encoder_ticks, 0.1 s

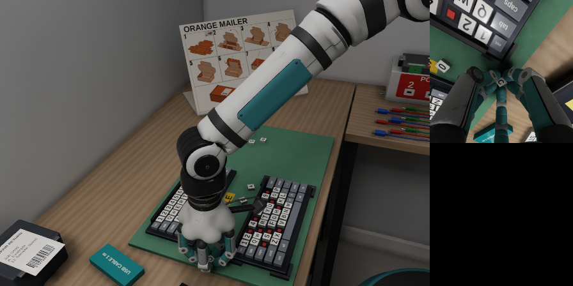R joints -45 81 49 0 50 -29, 543 494 25, -1 0 -100, 28 96 0, 17, tips 0 -16 147, 16 -5 147, 10 13 147, -10 14 146, -15 -5 147. Torso joints 865. Camera 269 909 625, 43 -71 -55, -87 -49 -4
1531,2972,2601,2054,2620,1723,17,0,-16,147,16,-5,147,10,13,147,-10,14,146,-15,-5,147,865

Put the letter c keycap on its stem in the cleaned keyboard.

1531,2975,2598,2051,2619,1724,14,0,-15,146,14,-4,146,9,12,146,-9,13,146,-14,-5,146,865
